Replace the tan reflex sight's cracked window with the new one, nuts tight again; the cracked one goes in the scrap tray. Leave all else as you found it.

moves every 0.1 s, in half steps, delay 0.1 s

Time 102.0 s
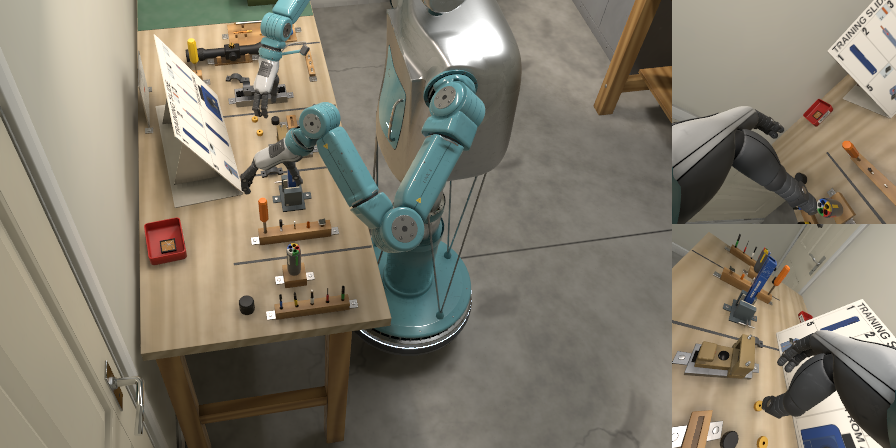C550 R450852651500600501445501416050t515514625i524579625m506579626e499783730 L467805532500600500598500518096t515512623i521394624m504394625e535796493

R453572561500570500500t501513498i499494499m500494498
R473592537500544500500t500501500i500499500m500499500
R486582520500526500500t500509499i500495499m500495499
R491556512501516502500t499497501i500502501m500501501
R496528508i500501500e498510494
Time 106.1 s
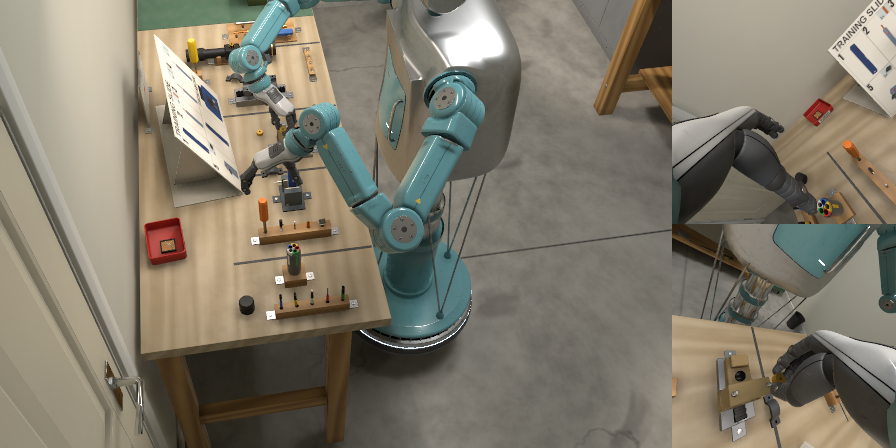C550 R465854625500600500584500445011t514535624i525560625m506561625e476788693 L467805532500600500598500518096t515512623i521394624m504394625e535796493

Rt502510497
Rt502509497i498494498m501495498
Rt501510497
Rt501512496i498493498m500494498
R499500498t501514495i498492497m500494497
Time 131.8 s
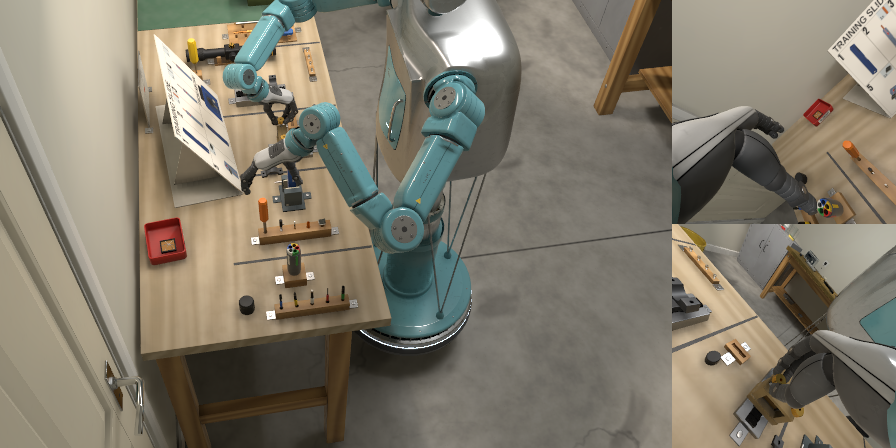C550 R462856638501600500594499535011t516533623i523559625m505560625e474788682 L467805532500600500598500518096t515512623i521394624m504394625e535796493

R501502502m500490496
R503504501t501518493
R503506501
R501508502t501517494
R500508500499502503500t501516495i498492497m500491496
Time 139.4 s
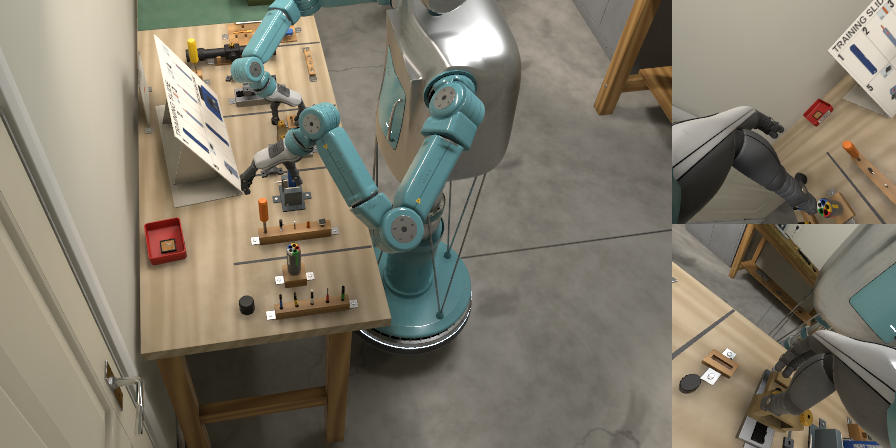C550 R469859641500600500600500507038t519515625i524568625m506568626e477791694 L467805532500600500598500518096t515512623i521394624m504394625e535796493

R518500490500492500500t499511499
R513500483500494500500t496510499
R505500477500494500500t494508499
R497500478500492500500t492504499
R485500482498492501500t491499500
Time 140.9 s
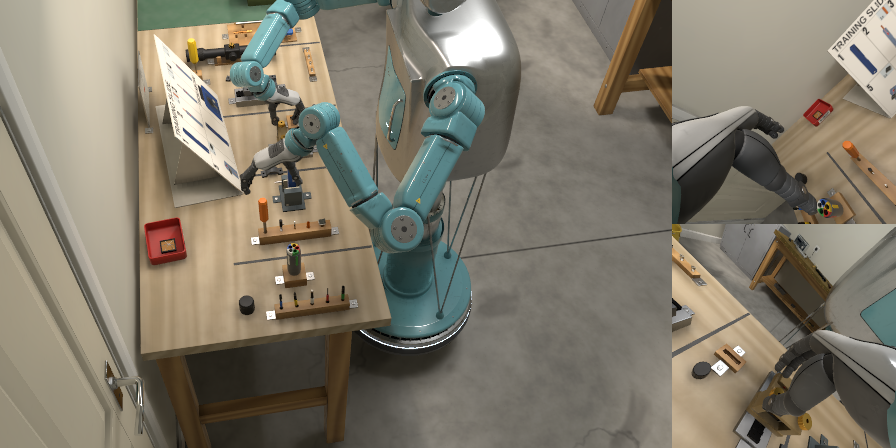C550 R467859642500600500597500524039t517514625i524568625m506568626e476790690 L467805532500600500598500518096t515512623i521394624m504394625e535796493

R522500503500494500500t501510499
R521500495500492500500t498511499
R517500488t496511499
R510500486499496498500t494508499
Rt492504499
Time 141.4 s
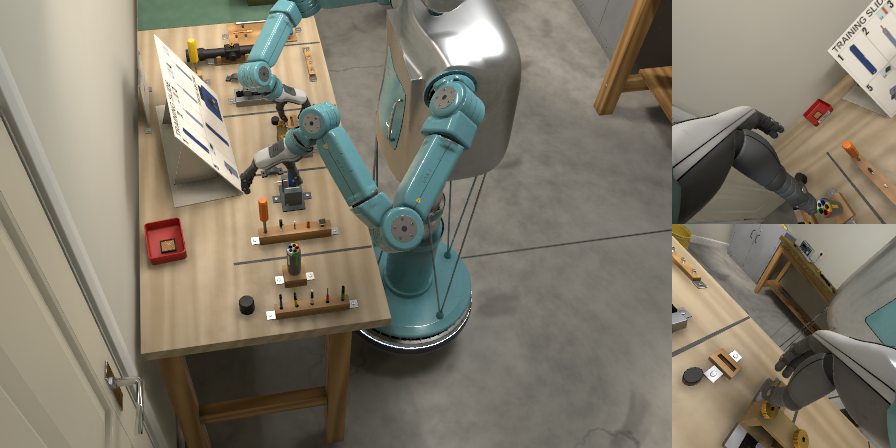C550 R472859641500600500596500529025t521528624i524568625m506568626e477791691 L467805532500600500598500518096t515512623i521394624m504394625e535796493

R499502496500498500500t492501500
Rt494498500
hold
R498500494t498495501
R497500486t499494501
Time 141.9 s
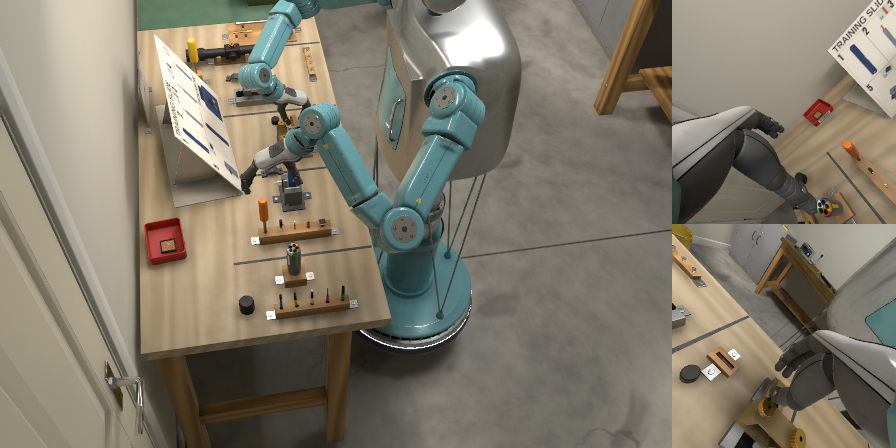C550 R472859641500600500596500530023t513530623i524568625m506568626e476791690 L467805532500600500598500518096t515512623i521394624m504394625e535796493

R491500482t499493501
R486502484t499492501
R479502488t500490501e493492481
R473502497t501488502
R474500505t503488502
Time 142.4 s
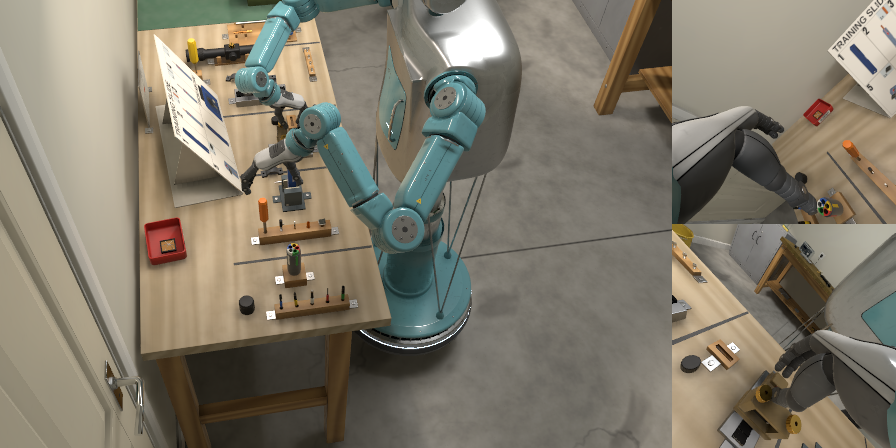C550 R469859637500600500595500530027t510526624i524568625m506568626e475790685 L467805532500600500598500518096t515512623i521394624m504394625e535796493

R481500511t505491502
R489500517t506495501
R498500518t505500500
R506500517t504503500
R514500514t502505499
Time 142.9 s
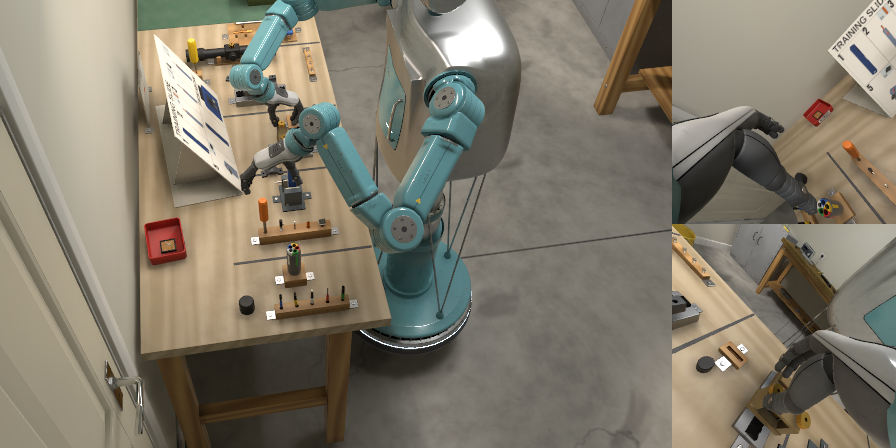C550 R466859640500600500596500530037t516516625i524568625m506568626e475790687 L467805532500600500598500518096t515512623i521394624m504394625e535796493

R519500510t501507499
R523500505t499509499
R522500497t498510499
R519500489t495511499
R512500481t493508499
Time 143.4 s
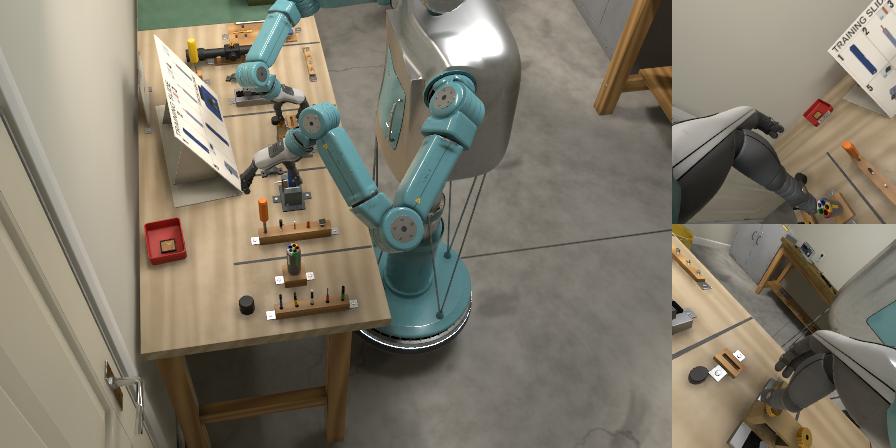C550 R471859642500600500596500529028t522525624i524568625m506568626e476790691 L467805533500600500598500518096t515512623i521394624m504394625e535796493

R506500475t492505499
R496500476t492500499
R487502481t493496500
R479502488t496494501
R475500496t498492502
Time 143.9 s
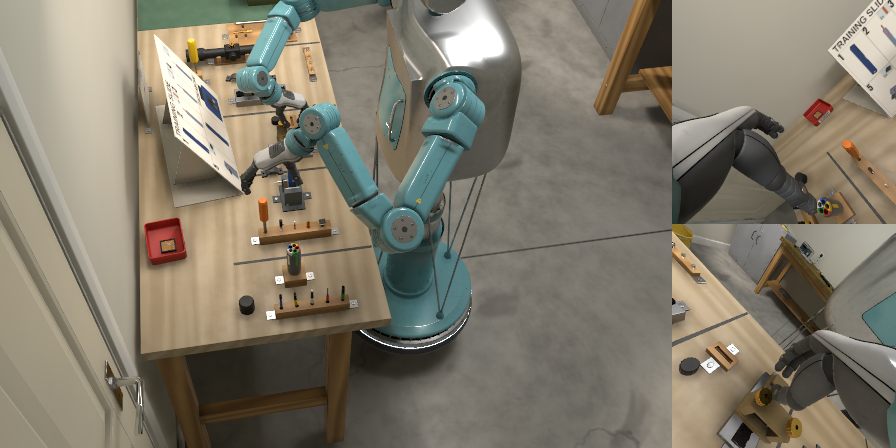C550 R470859638500600500596500530020t511533622i524568625m506568626e476791686 L467805532500600500598500518096t515512623i521394624m504394625e535796493

R476500504t501490502
R481502511t503489502
R478502510t506490502
R472500504t508494501
R478500497t508498501
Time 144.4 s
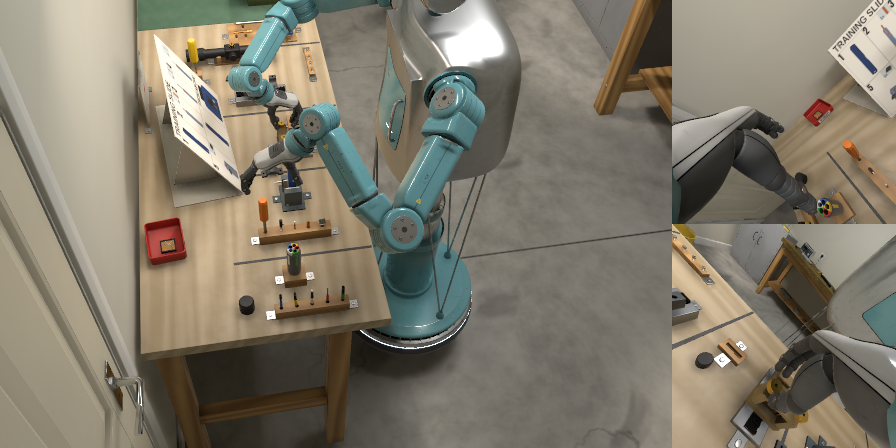C550 R464860638500600500596500530033t513520625i524568625m506568626e475790684 L467805532500600500598500518096t515512623i521394624m504394625e535796493

R490500495t502504500
Rt500505500
hold
hold
Rt500505499i500497500m500496499
Rt500507500i500495500m500494500
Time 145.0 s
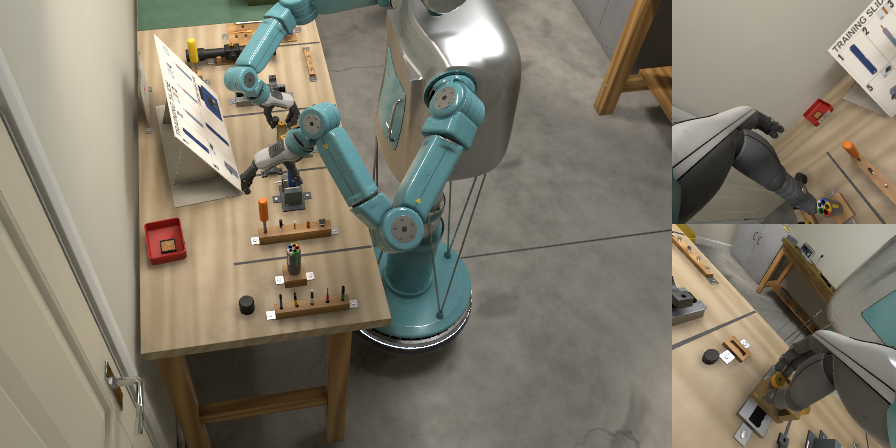C550 R463860638500600500596500530029t515524625i524568625m506568626e475790683 L467805532500600500598500518096t515512623i521394624m504394625e535796493

hold
Rt500504500i500495500m500495500
Rt500506499m500497499
Rt502520493i498490497m499490496
Rt503531487i497485494m499485493
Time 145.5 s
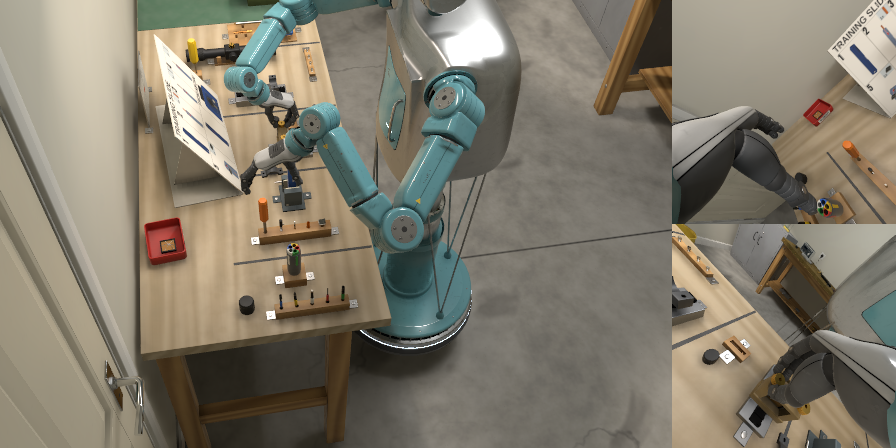C550 R463860638500600500596500530015t515532624i524562625m506561625e475790683 L467805532500600500598500518096t515512623i521394624m504394625e535796493

Rt503528488i498487495m499487494
R500498500500502500500t502525490
R500498500500512500500t502523491i498489496m500489495
R500498500500528500500t501520493i498490497m500490496
R500498500500556500500t501517494i498492498m500492497e506500536
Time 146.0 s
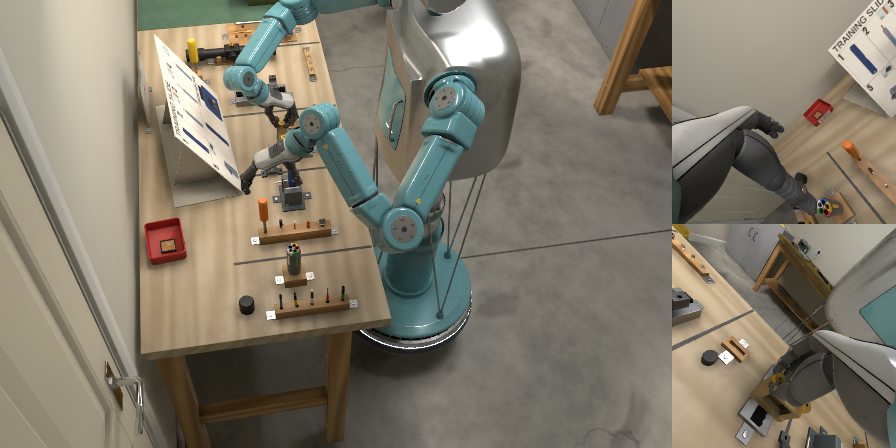C550 R462860638500600500598500520011t515534624i524560625m506560625e475791684 L467805532500600500598500518096t515512623i521394624m504394625e535796493

R500500500500580500500t501514495i499494498m500493497
R501500502498592501500t501510497i499495498m500495498
R503500501498596501500t500507498i499496499m500496499e528504581
R502500499500600500500t501506498i499497499
R500500500500600500500m500496498
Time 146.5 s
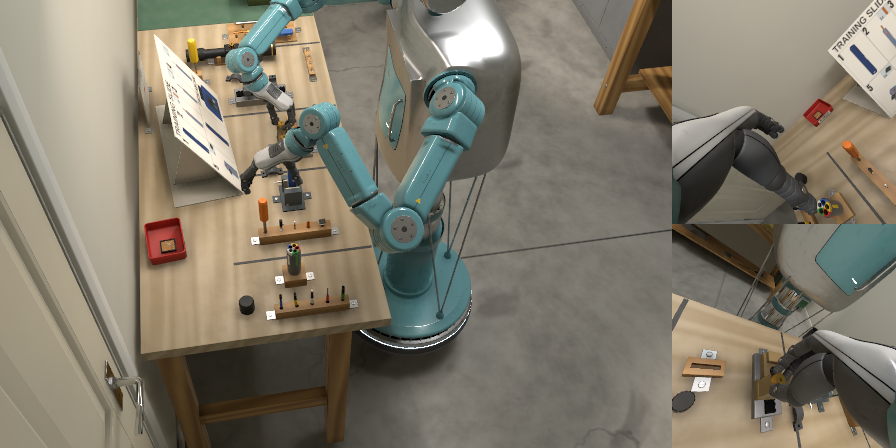C550 R463860638499600501582501443013t514533624i524561625m506560625e481792703 L467805532500600500598500518096t515512623i521394624m504394625e535796493

R500500500500600500500
R501500502500598500500t504508498e540488573
R501500502498596501500t505513497i499494499m500494498
R501500502498592501500t506518494i498491497m500492497
R502500499497590499500e542510542
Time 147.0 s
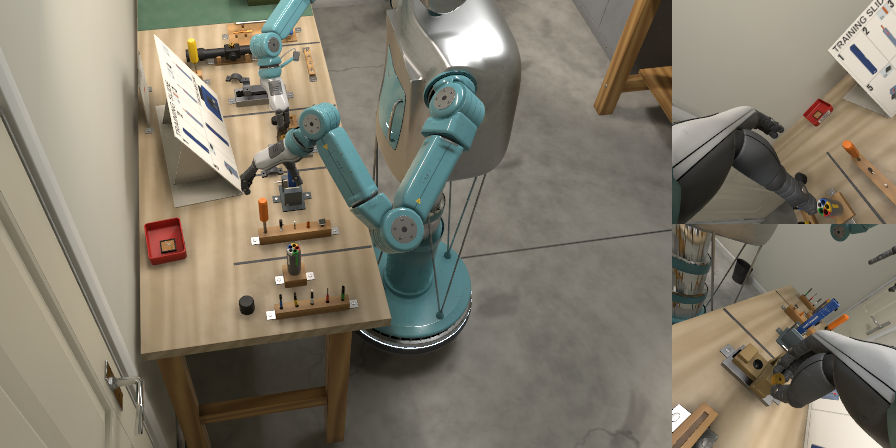C550 R463860638499600501517501401012t512534624i524561625m506560625e490790718 L467805532500600500598500518096t515512623i521394624m504394625e535796493

R504502499499588498500t507513496i498493497m500493497e549536532
R504500499500586500500t508510497i499495498m500496498e548548521
R502500499500582500500t509508498m499497499
R502500499498560501500i499496499
R499500498499530503500i499495499
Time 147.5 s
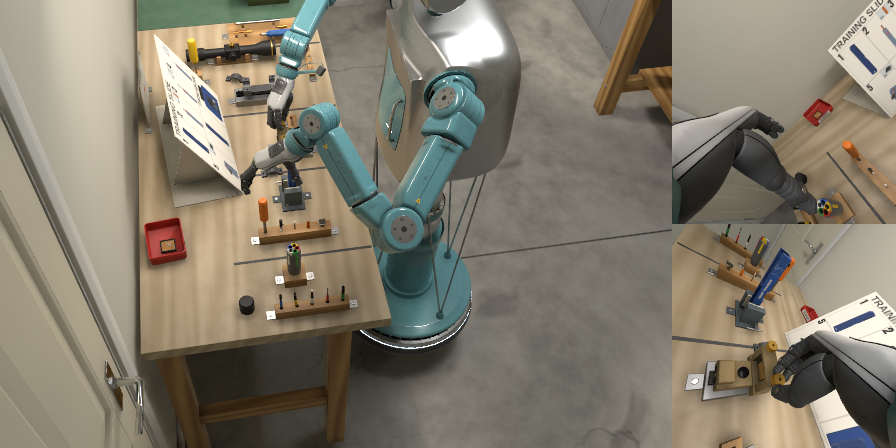C550 R463860638500600500442500418012t513533624i524560625m506561625e501798725 L467805532500600500598500518096t515512623i521394624m504394625e535796493

R499500498t507511497m500494497
R497500499502502499500t504511496
Rt503511497
Rt503510497m500495498
Rt502507498i499498499m500497499
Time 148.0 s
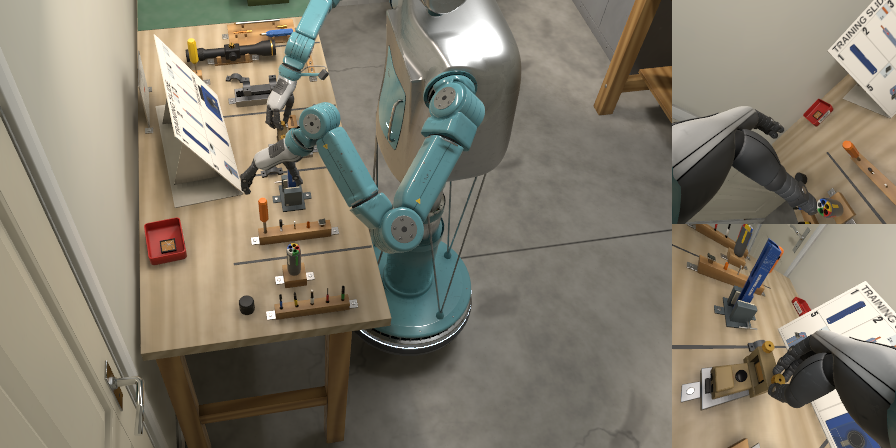C550 R463860638500600500439500421013t516532624i524560625m506560625e502799725 L467805532500600500598500518096t515512623i521394624m504394625e535796493

Rt501502500i500499500m500499500
Rt500499500i500501500m500501500
Rt500499500i500502500m500501500
Rt500499500i500502500m500502500
Rt501498500i500503500m500503500
Rt500494500i500507500m500507500
Rt500488500i500512500m500512500
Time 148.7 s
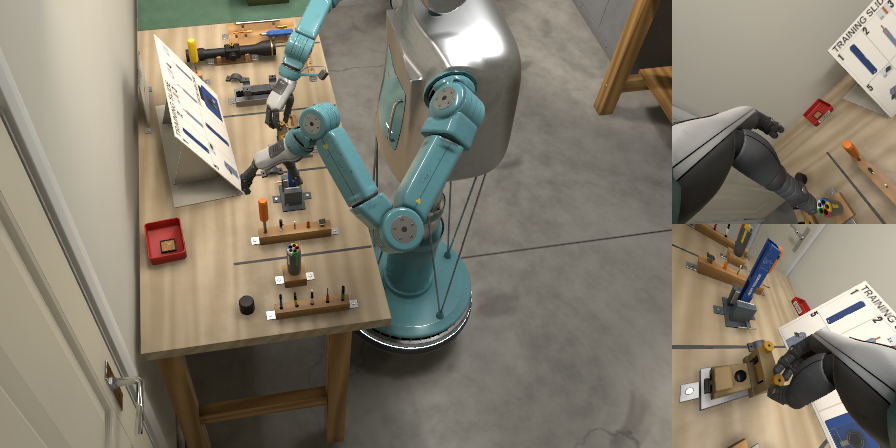C550 R463859638500600500439500421019t516529625i524563625m506563625e502799725 L467805532500600500598500518096t515512623i521394624m504394625e535796493

Rt499485500i500516500m500516500
Rt500484500i500516500m500516500
Rt500490500i500511500m500511500
hold
hold
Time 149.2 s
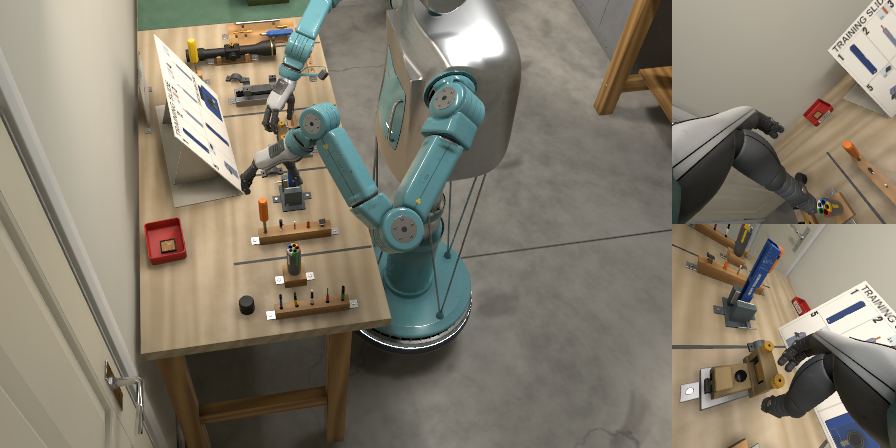C550 R463860638500600500439500421058t515510625i524583625m506583625e502799725 L467805532500600500598500518096t515512623i521394624m504394625e535796493

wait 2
R501498502
R501494502
R500480500
R500462500500504500500
R499432504500520500500
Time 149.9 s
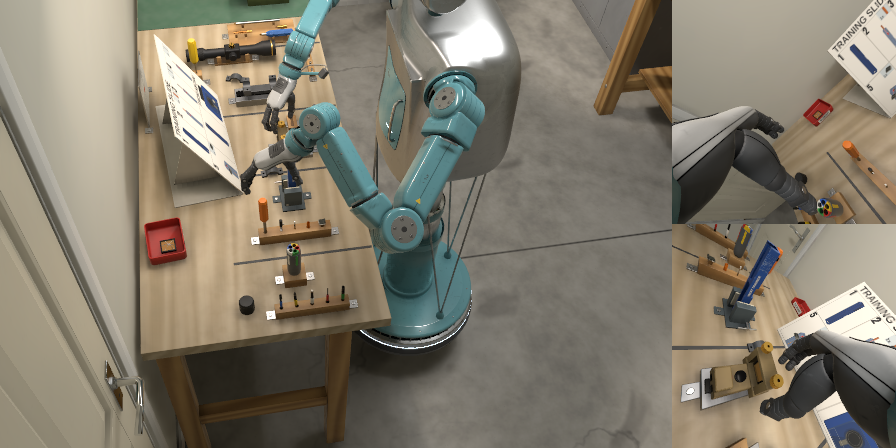C550 R463858638500600500439500421059t515510625i524584625m506584625e501799725 L467805532500600500598500518096t515512623i521394624m504394625e535796493

R501412510500540500500
R500412519500570500500
R500426525500594500500
R498434526500602500500e463516456
R498440524500592500500
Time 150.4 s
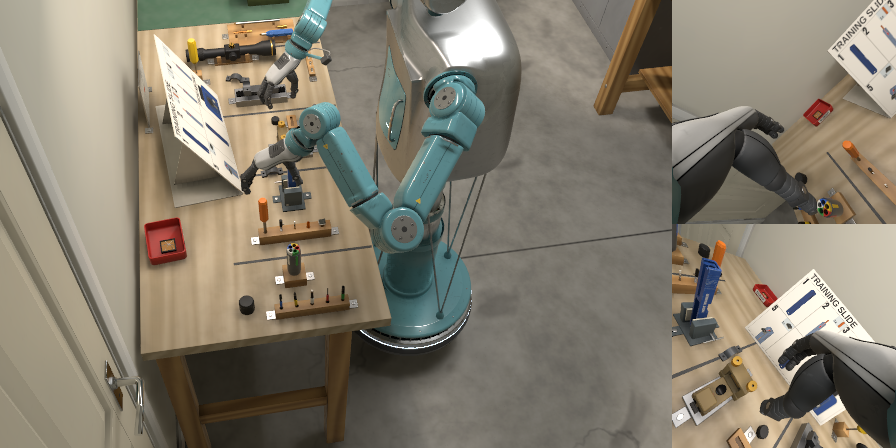C550 R463836643500600500406500466059t515510625i524584625m506584625e497797722 L467805532500600500598500518096t515512623i521394624m504394625e535796493

R498456518502570499500
R500472511502546499500
R500488506502522499500
hold
hold
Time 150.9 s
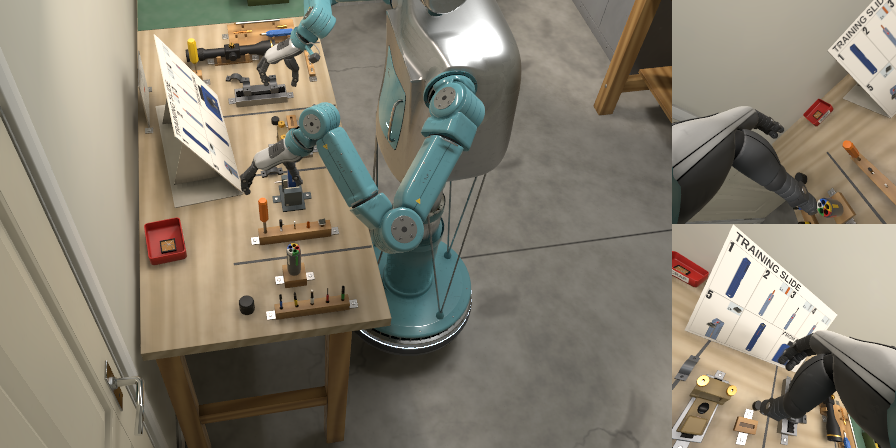C550 R463828646500600500401500511059t515510625i524584625m506584625e492799714 L467805532500600500598500518096t515512623i521394624m504394625e535796493

hold
hold
hold
hold
hold
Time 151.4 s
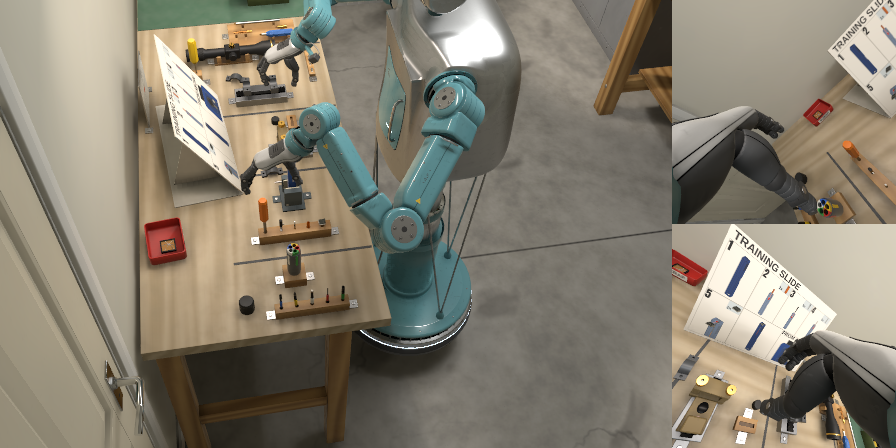C550 R463828646500600500401500511059t515510625i524584625m506584625e492799714 L467805532500600500598500518096t515512623i521394624m504394625e535796493

hold
hold
hold
hold
hold
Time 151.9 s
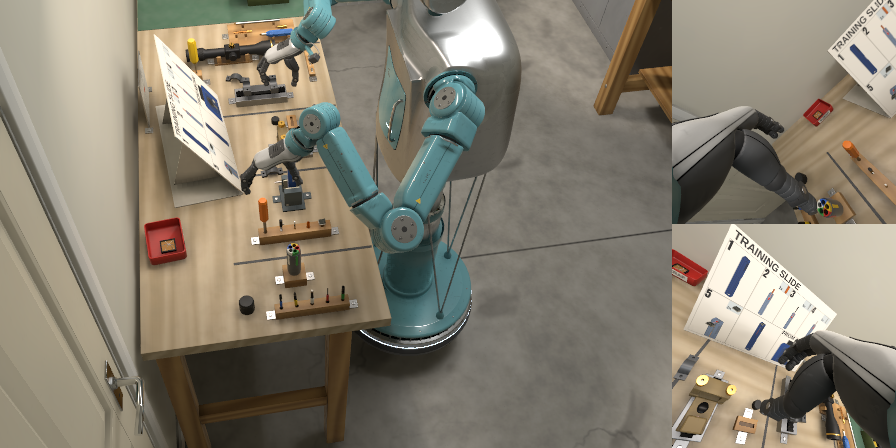C550 R463828646500600500401500511059t515510625i524584625m506584625e492799714 L467805532500600500598500518096t515512623i521394624m504394625e535796493

done
